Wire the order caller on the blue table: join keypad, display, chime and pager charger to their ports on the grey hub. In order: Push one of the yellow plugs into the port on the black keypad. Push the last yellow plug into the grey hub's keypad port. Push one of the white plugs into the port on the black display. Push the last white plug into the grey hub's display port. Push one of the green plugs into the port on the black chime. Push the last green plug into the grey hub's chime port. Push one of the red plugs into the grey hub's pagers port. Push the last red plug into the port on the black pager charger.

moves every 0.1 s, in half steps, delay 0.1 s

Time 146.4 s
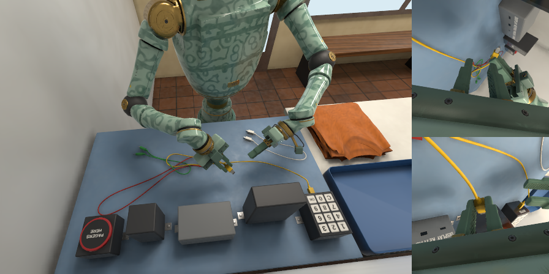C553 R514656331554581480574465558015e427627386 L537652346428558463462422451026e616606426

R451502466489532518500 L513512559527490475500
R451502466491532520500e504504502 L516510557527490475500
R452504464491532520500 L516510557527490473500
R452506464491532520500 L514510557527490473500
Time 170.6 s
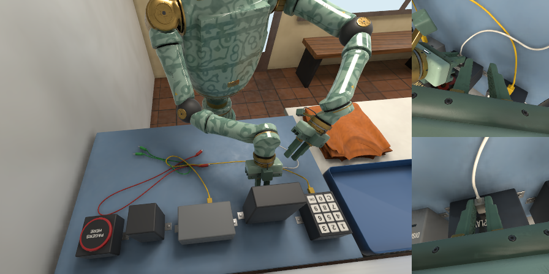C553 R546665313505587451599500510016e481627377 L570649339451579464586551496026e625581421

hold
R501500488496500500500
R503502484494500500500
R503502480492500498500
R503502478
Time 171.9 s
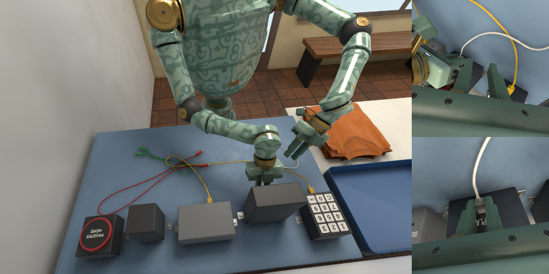C553 R546665312505588452599501510015e482626376 L569649340451579464586551496026e625581421

R503502480492500498500
R503504478490500498500
R503502478500500498500
R503500478508500498500
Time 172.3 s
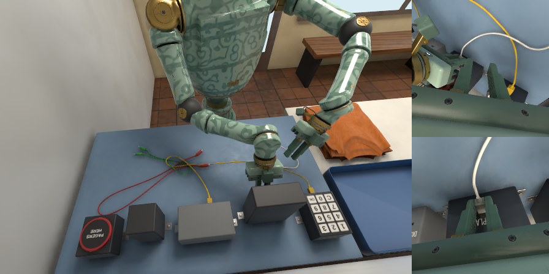C553 R546665311505587450599501511015e482626376 L569648340451579463586551496026e625581421

R503500478500500498500
R503504478490500498500
R503504478488500497500
hold
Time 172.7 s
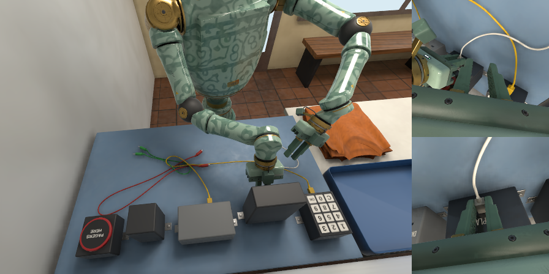C553 R546665311505588453599500511016e483625375 L569648340451579463586551496026e625581421

hold
hold
R503502484496500498500
R502500490498502500500
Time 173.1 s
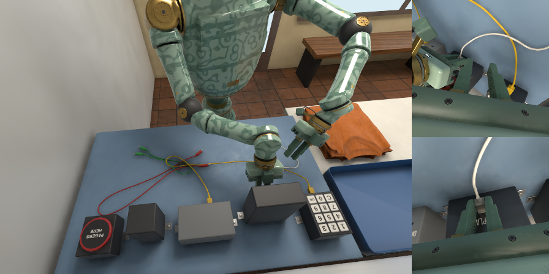C553 R546665311505588452599500511015e482625376 L569649340451579463586551496026e625581421

R502500496500500500500
R500498502502500498500
hold
hold
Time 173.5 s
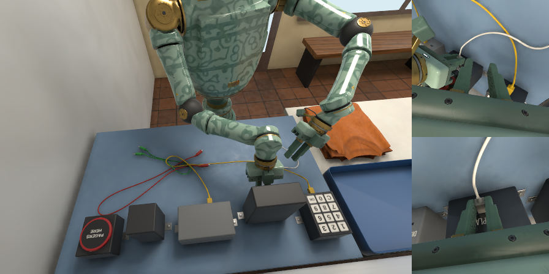C553 R546665311505589454599500510015e482626376 L570649339451579464586551496026e625581421

R500498502500500500500
hold
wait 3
R502500500500500500512 L496502510502510496500
L491504520502520494500
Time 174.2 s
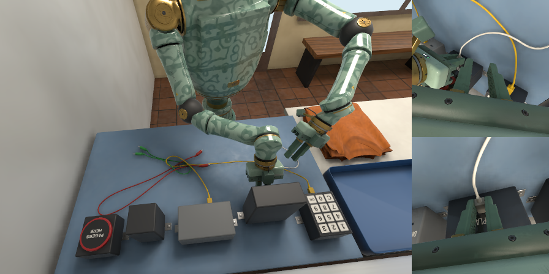C553 R546665311505589454599500510016e483626376 L570649339451580464586551496026e624581421

R500494502 L487508527502528492500
R498482510 L485510531502534490500
R493462524500498500500 L483510533501538488500
R484450535500496500500e485514513 L483508533501538488500
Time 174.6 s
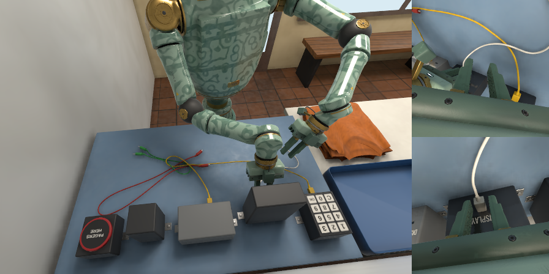C553 R546663313505589454599500511027e482627377 L567651345450583477586545477026e623582420

R464458536502490500500e465522515 L485508533501536488500
R444474534502486502500e449528518 L485508533498536490500
R435482533502482502500 L483508533498536490500
R433482533504482500500 L485506533499536488500
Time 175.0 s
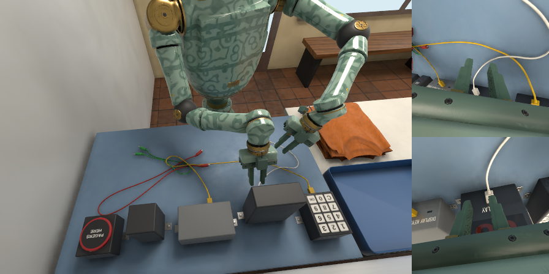C553 R539655319508589455598500517027e475631380 L564653352452587488581538455026e622582419

R432484535504482500500 L485504533499536488500
R433484533502482502500 L485504531496536490500
R433484533504480502500 L485506531496536490500
R435484533504480502500 L485506533496536490500
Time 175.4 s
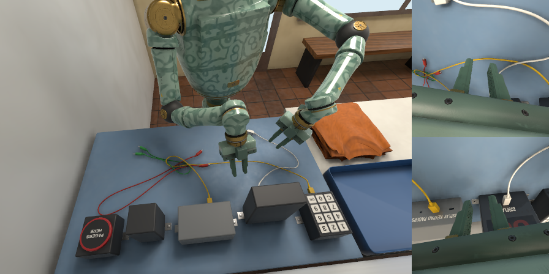C553 R524651327514590458595500531027e462636385 L560654359458591499568531433026e621582417

R443488528502484502500 L485504533494534490500e494490494
R455490522502488502500 L485504533494536490500e494490494
R475494513 L485506533494536492500e494494494
L485506533492536492500
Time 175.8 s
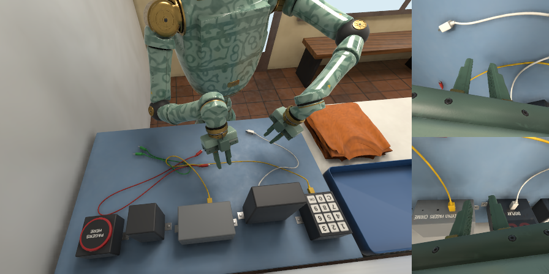C553 R512649333518590461591500542027e450637389 L557656366466594505549523416026e619580416

L485506533492536492500
L483506533492536492500
L483510533492534494500
L485516533490534494500
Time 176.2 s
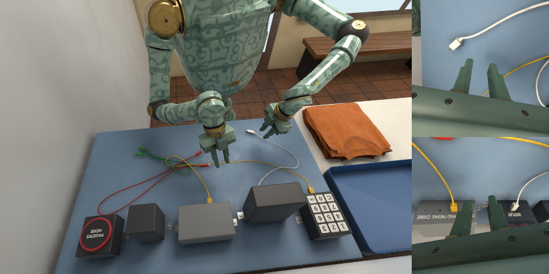C553 R511649333518591462590500543027e450637389 L553657373474596508525515404026e618580415

L484518535490536496500
L485518533490536496500
L485518533490536496500
L485518533490534496500
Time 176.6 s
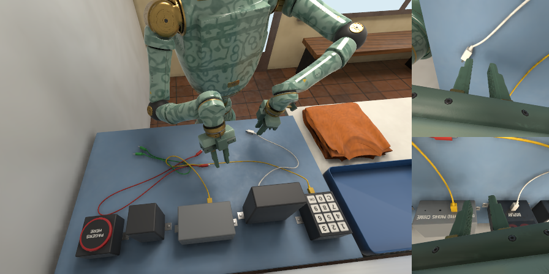C553 R511649333518591462590500543027e450637389 L550662382480598506495505400026e617583415

L487516529492530498500
L489512524494524500500
L493506514496514500500
hold
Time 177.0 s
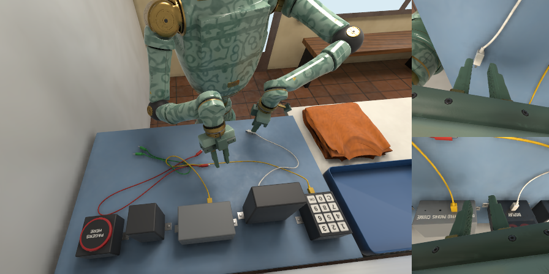C553 R511649333518591462590500543027e450637389 L547665387483598504476500403026e617585415

hold
hold
L486512503500506500500
L474526507500510500500
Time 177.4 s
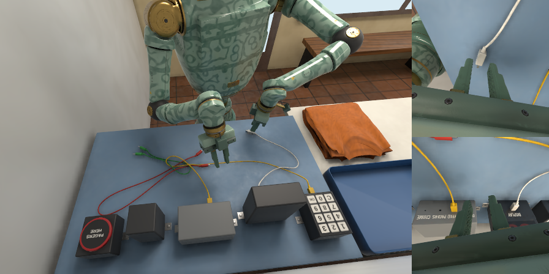C553 R511649333518591462590500543027e450637389 L547665388483598504474499404026e617585415

L474534505500510500500
L482536505500508500500
L492530504
L498520502
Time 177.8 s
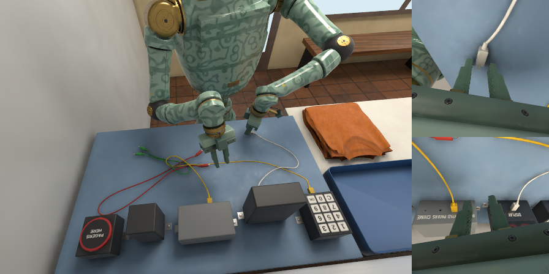C553 R511649333518591462590500543027e450637389 L542673389483598506467500406026e611591414

L500510500
L500504500
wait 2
L500498502
L498496504
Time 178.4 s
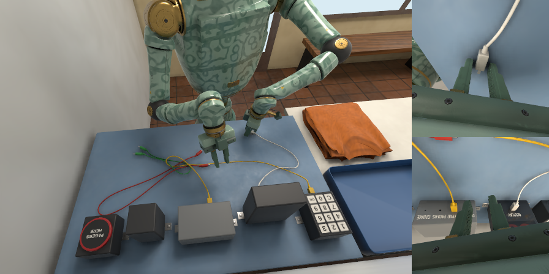C553 R511649333518591462590500543027e450637389 L542675389483598505467500406026e611592414

hold
hold
L500498500500500498474
hold
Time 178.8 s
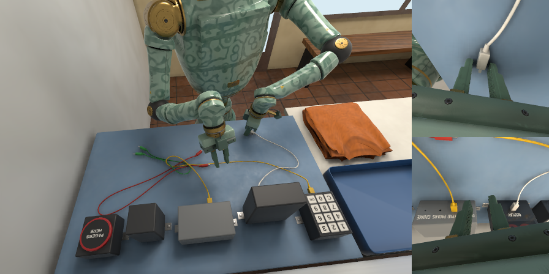C553 R511649333518591462590500543027e450637389 L541674389483598505467500406026e611592414

hold
hold
L500496502500498500500
L500480502504490500500
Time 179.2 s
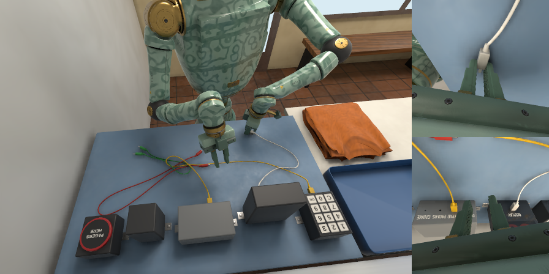C553 R511649333518591462590500543027e450637389 L541674389484599505468500405013e611592413

L500466498508482498500
L500464490510476498500
L503470484514470499500
L505478476516466499500
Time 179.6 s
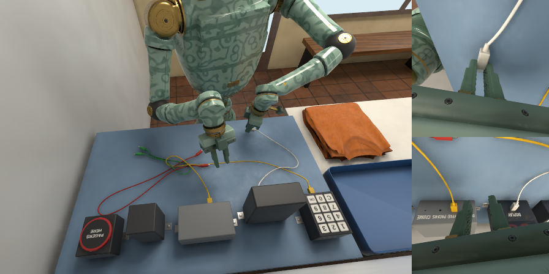C553 R511649333518591462590500543027e450637389 L542668388484598509482506402013e611588412

L503484472516466499500
L505488470514466499500
L505490470514466501500
L505488470514466503500
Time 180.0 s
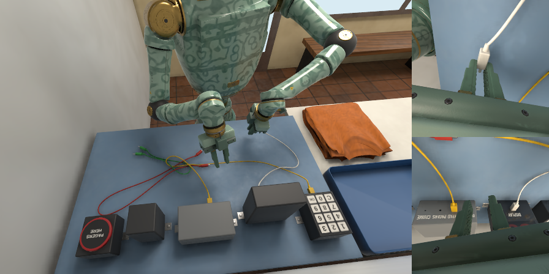C553 R511649333518591462590500543027e450637389 L543664381480596518511520403013e609585410

L505488470514466503500
L505488470514466505500
R500500502500500498503 L505490472514466507500
R508500506502504494500 L505490472514466507500
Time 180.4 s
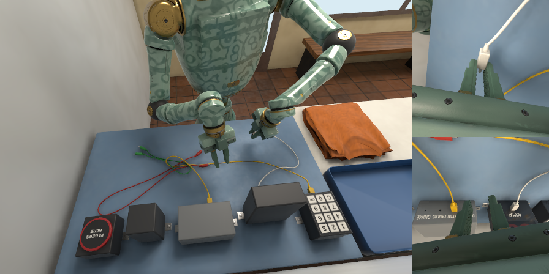C553 R511649333518591462590500543030e450637389 L544662375473594522532530410013e608584409

R517498515504510490500 L505488470514466507500
R527498523505518482500 L505488470512466509500
R537498530505522476500 L505490472512466509500
R541496532505524474500 L505490472512466509500
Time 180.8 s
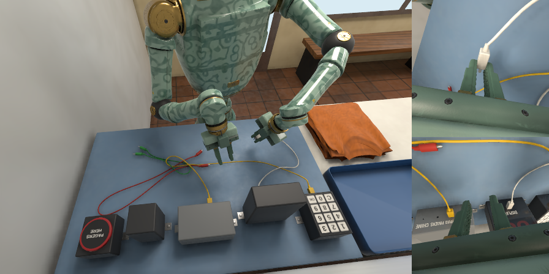C553 R515649337524590462594489533030e452638392 L545660368462590523552541425013e607585409

R541496534505524472500 L505488470512466511500
R541498534503524472500 L505488470509466512500e504502502
R541500532501524474500 L505488470509466512500
R539498532501524474500e506512538 L505488470509466512500
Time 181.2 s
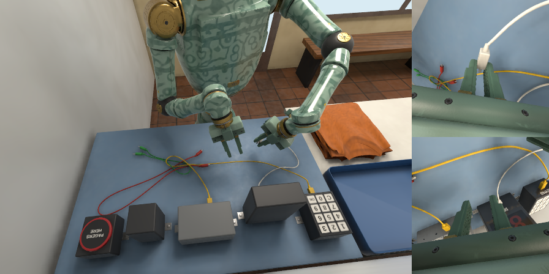C553 R525648344535585460594469515030e456642400 L546657361449584519565552445013e607587410

R539498532499524474500 L503490472507466512500
R539498532497524472500 L503490470505466514500
R541498534497524472500 L505490472505466514500e513522515
R541498534497524474500 L505490478505472512500e511522515
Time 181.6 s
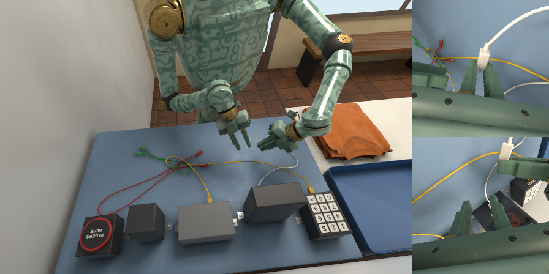C553 R533648351543576452586450498030e458644410 L547655354437577510571562466013e609588411

R541496532495526474500 L503492482504478510500
R539498532493526474500e504504546 L503496488502488506500
R537498532491524476500e502502542 L500498496500496502500
R533498527493520480500
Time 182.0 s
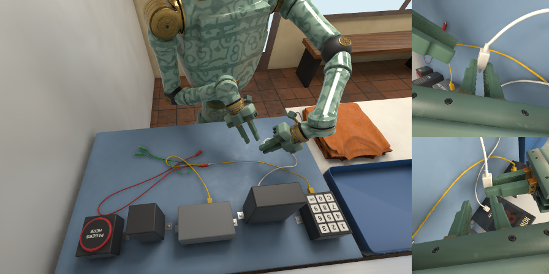C553 R542648358547565440573433485030e460646421 L548654351432573503571567478013e611592413

R525498521495516484500
R513498513496508490500
hold
R500500500498500500500
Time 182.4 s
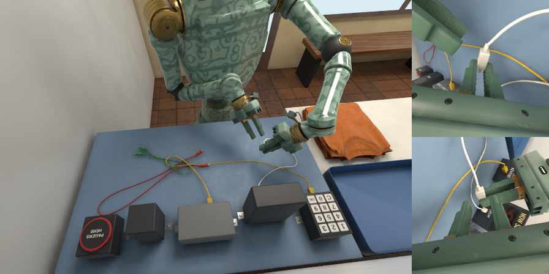C553 R547647362547558434564426480030e462646428 L548654351432573503571567478013e611592414

hold
hold
R506508492
R515518485
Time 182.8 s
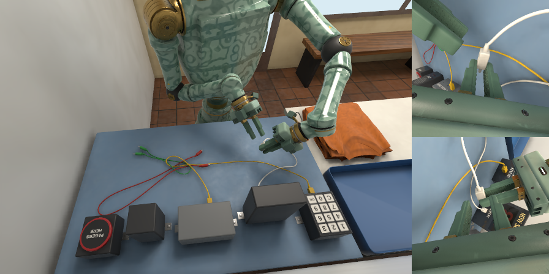C553 R548648361547558433564426481030e462646427 L548654351432573503571567478013e611592414

R523524479
R523524479498500502500
R517518483
R509510488e503500484
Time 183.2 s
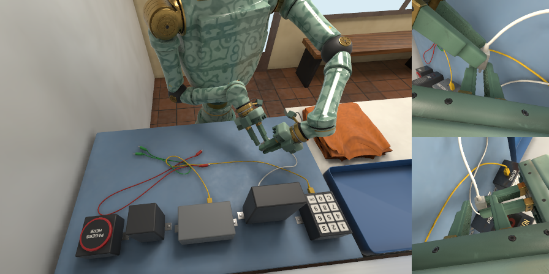C553 R552653357547558433565426481030e464646424 L548654351432573503571567478013e611592414

Re499500488
R500500500
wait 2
R500500500500500500469
hold
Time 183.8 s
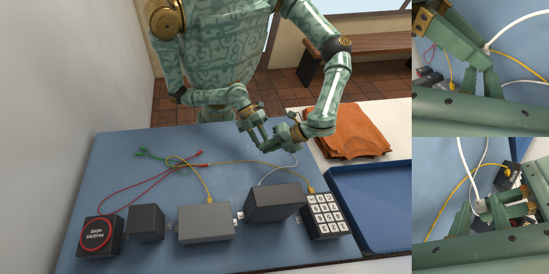C553 R553653356547558433565426482030e464646422 L548654351432573503571567478013e611592414

hold
hold
L500498502500500500513
hold
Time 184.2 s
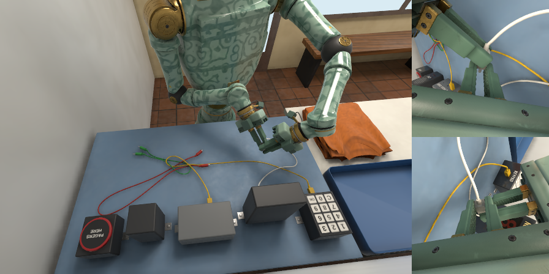C553 R553654356547558433565426482016e464646422 L548654351432573503571567478013e611592414

hold
hold
L504492498
L514482493
R486500491502498504500 L523472487498498498500
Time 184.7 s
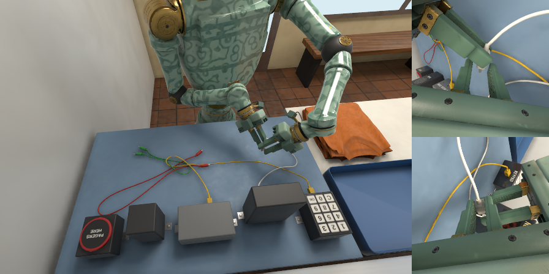C553 R553654356547558433565426482016e464646422 L549653351432573503571567478026e612591414

R467502475505494512500 L529468485496496494500
R448504458507488522500 L525474483493494486500
R432506447507486530500e474494447 L517490483487490477500
R424506443507484532500 L509500484483488473500
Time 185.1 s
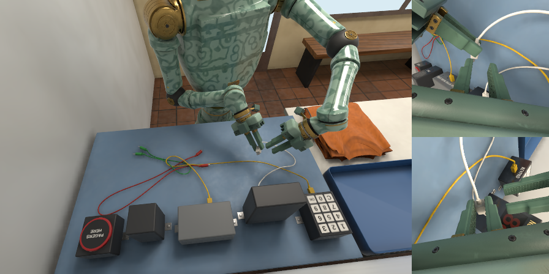C553 R546654350544564437572433483016e462645418 L554647348436577498575562478026e614586414

R422506441507484534500 L507502484481490471500
R423506439507484534500 L507502484481490471500
R424506441505484534500e474484443 L507502484481490471500
R424506441503486534500e472480443 L507500484481490471500e487450485
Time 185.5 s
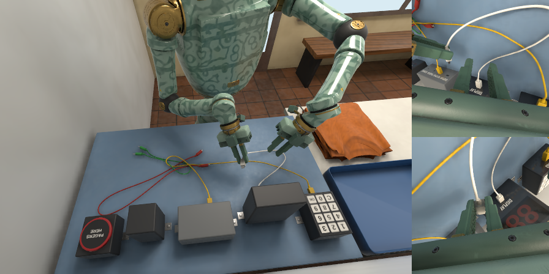C553 R529656337534577445588454490016e456643405 L556648344454587483588542478026e616578413

R422506441503486534500e472478447 L507500484483490471500
R422508441502484536500 L507500484483492471500
R424510441501484534500 L507502484481492471500
R430508445499486532500 L507500484483494473500
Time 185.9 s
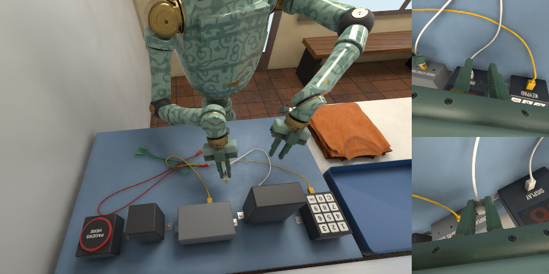C553 R513658324518585450598480501016e449638393 L557649340475592468596519480026e612569409

R442506455499488526500 L505498488487496477500
R461506470499492518500 L502498492491496486500
R483502487 L502498496496498494500
R496500500498500502500 L502500500
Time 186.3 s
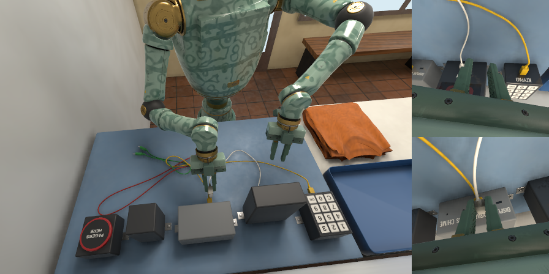C553 R500660313505587451599500510016e444634386 L558649337492590458599500483026e606564406

L500500502
hold
R502500500
R518506501
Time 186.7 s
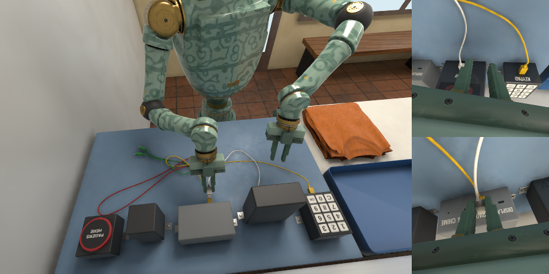C553 R499660314505587450599500510016e444634387 L558649338493590458599500483026e606564406

R536512500
R542522496
R540528490
R527522487
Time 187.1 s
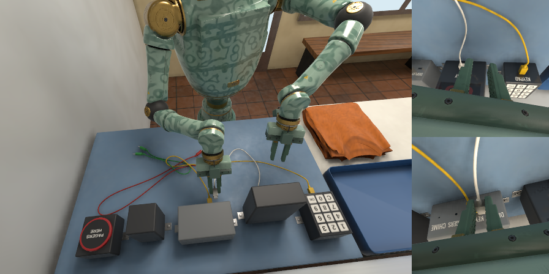C553 R506663313505587450599500510016e449635386 L558649338493590458599500483026e606564406

R513512485
R505506486
R503500486
R501498488
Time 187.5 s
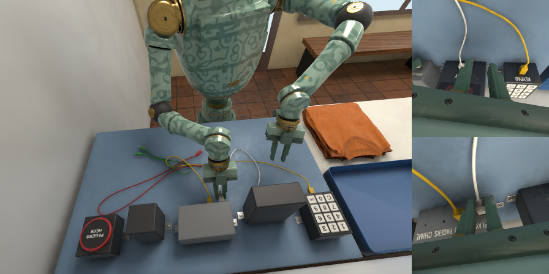C553 R510667310505587450599500510016e452634383 L558649338493590458599500483026e606564406

R501500488
hold
hold
R501500486498500500500
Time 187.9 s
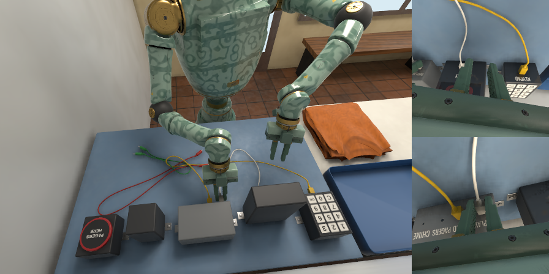C553 R510667308505587451599500510016e453633382 L558649338493590458599500483026e606564406

R503500482496500500500
R503500478492500498500
R503500476e492492490
R503498480502500500500
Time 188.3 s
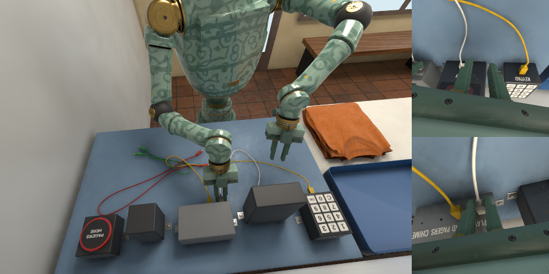C553 R510667307505586449599500510016e453633382 L558649338493590458599500483026e606564406

R503498480510500500500
R503498480502500498500
R503500478490500498500
hold
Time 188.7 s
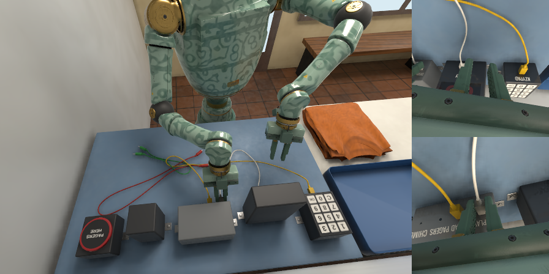C553 R510667307505588453599500511015e454632380 L558649338493590458599500483026e606564406

hold
hold
R503498484496500500500
R502498490498500500500
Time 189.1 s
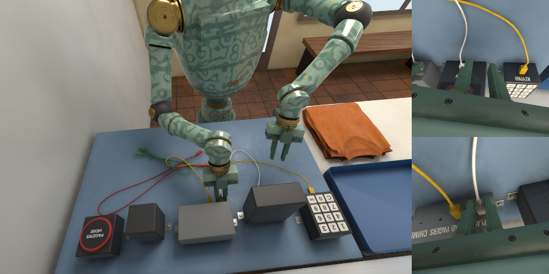C553 R510667307505588452599500511015e454632381 L558648338493590458599500483026e606564406

R502498496500500498500
R502498502502500498500
hold
R502498502
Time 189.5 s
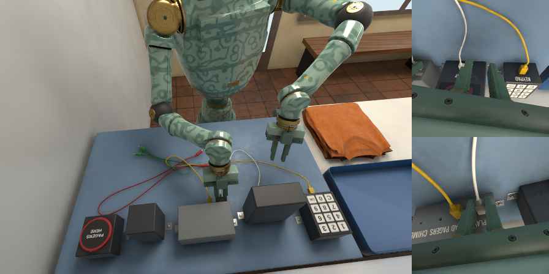C553 R510667307505588453599500511015e454632381 L558649337493590458599500483026e606564406

hold
hold
R502500500500500500512
hold
R500492504
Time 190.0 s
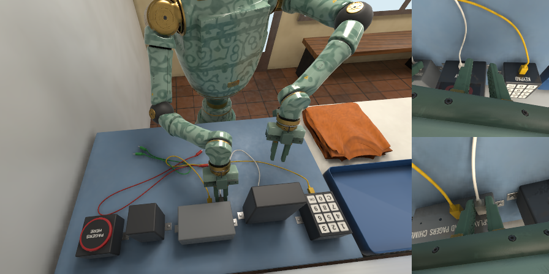C553 R510667307505588453599500511027e454632381 L558649338493590458599500483026e606564406

R499480512
R501460530500496500500
R504446550502492500500
R511448575504484500500
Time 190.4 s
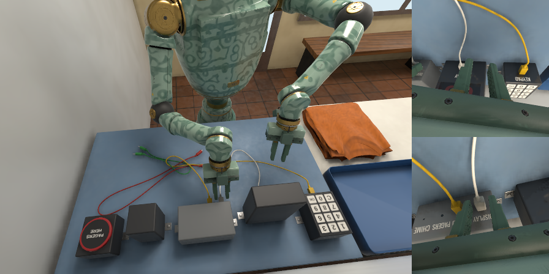C553 R510662310505588453599500512027e454633382 L558649338493590458599500483026e606564406

R518454591504474502500e495518530
R522460597506470502500
R522462597506470502500
R518468585506472502500
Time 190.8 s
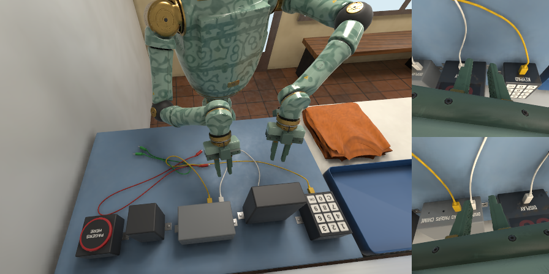C553 R514652328512589457596500528027e454637388 L558649338493590458599500483026e606564406

R515476567504478500500
R508486536502488500500
R503496512
hold
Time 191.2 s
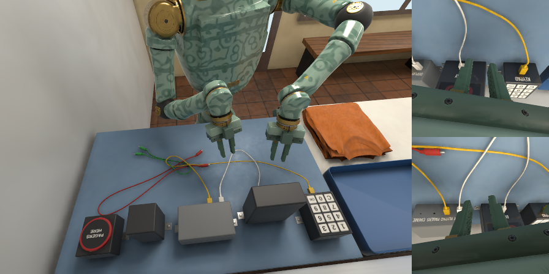C553 R517646342519590461590500543027e456640394 L558649338493590458599500483026e606564406

hold
hold
B500499495
B500497485
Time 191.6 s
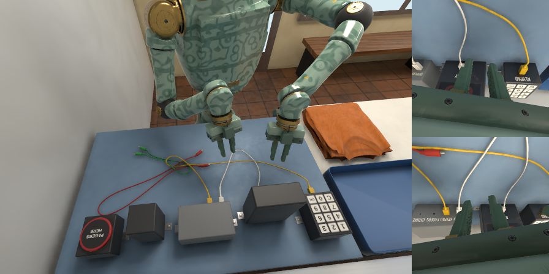C553 R517646342518591462590500543027e456640394 L558649338492590458599500483026e606564406

B501494474
B502492464
B502490454
B502489445
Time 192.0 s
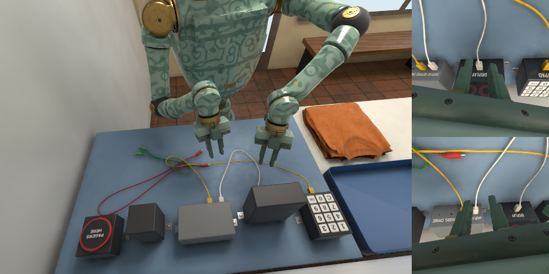C553 R501646340514591460594500533027e447640398 L541649331488590459596500472026e597564394

B502487438
B502485432
B503484428
B503484424
